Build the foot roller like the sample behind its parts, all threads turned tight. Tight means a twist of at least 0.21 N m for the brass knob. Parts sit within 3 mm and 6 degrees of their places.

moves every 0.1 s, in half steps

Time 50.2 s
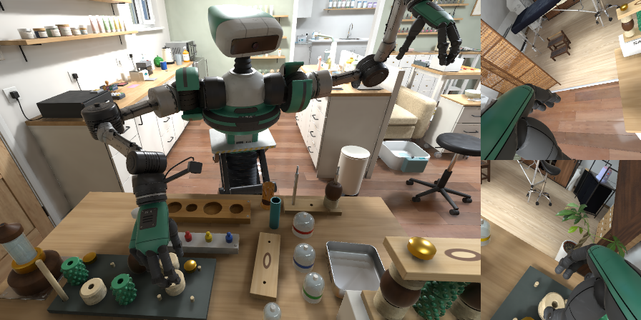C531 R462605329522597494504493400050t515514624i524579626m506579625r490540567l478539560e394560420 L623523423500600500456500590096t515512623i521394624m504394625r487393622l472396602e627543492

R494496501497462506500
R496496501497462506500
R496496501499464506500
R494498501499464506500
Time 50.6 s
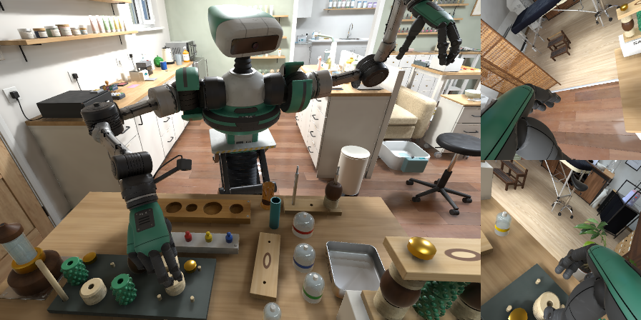C531 R460604329519598498530492405050t515514624i524579626m506579625r490540567l478539560e393561421 L623523423500600500456500590096t515512623i521394624m504394625r487393622l472396602e627543492

R494498501497462506500
R494498501497462506500
R496498502497464508500
R494498503499464508500
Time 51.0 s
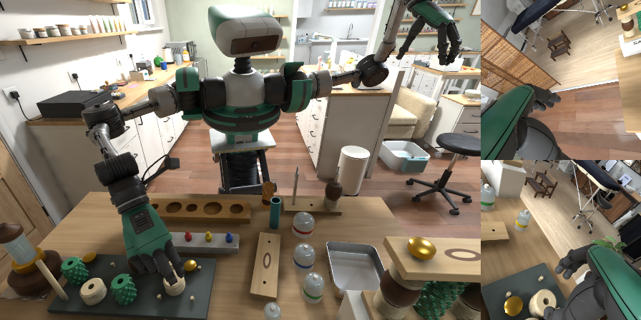C531 R459604329514599500554492416050t515514624i524579626m506579625r490540567l478539560e394561420 L623523423500600500456500590096t515512623i521394624m504394625r487393622l472396602e627543492

R494498503499462506500
R494498503497462506500
R494498503497464506500e513498488
R494498503497464506500
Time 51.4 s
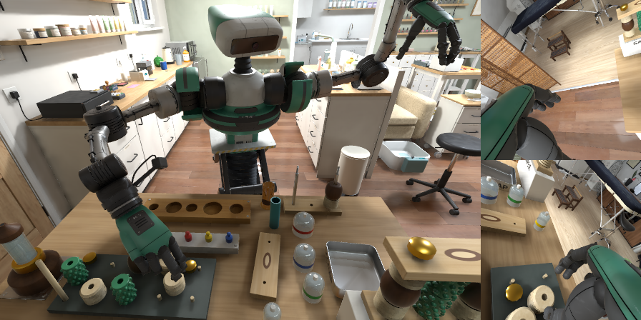C531 R458604330509600501574494433050t515514624i524579626m506579625r490540567l478539560e397562417 L623523423500600500456500590096t515512623i521394624m504394625r487393622l472396602e627543492

R494498501499464506500
R494500501499464506500
R494498501497464506500
R494498503497464506500
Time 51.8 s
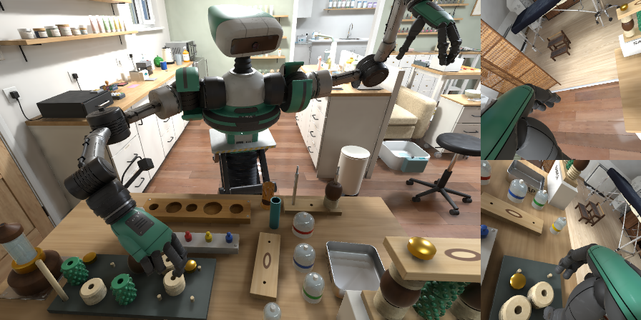C531 R456603330505600501589496455050t515514624i524579626m506579625r490540567l478539560e401562414 L623523423500600500456500590096t515512623i521394624m504394625r487393622l472396602e627543492

R494498503499470506500
R496498502499474506500
R496498502499480504500
R498498502498486502500
